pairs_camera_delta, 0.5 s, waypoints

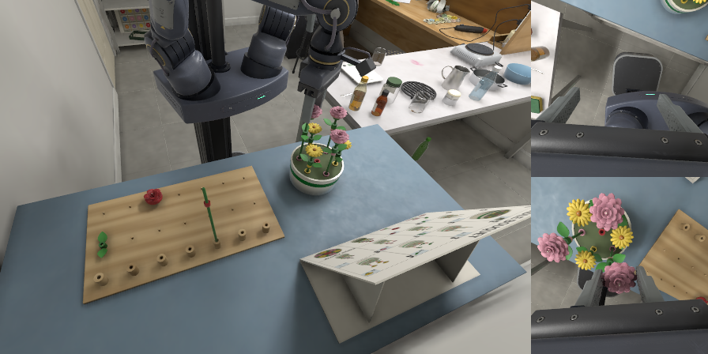R 111 -157 619, -6 64 77, -56 61 -56, 45. L 176 -456 764, -6 64 77, -81 42 -41, 110. Camera 632, 6 -64 -76

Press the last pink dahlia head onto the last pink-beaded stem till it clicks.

R: position x=+10 y=-4 z=+0 rotation rx=-0.1 ry=+0.2 rz=-0.2 grip=-10 | L: position x=+0 y=+0 z=+0
